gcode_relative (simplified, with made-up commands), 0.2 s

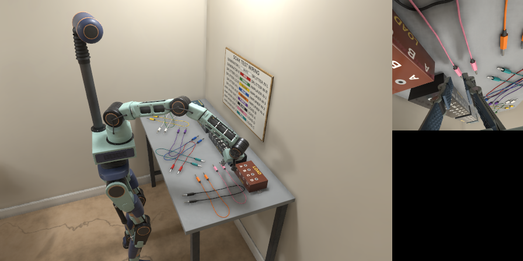R 589 -207 72, 4 58 -81, -100 6 0, 26. Base. Camera 41 -1360 1098, 25 80 -54, 95 -30 0

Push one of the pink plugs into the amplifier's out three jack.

G91 G1 X-1.3 Y18.1 Z-19.1 A0.0 B0.0 C0.0 S28.8
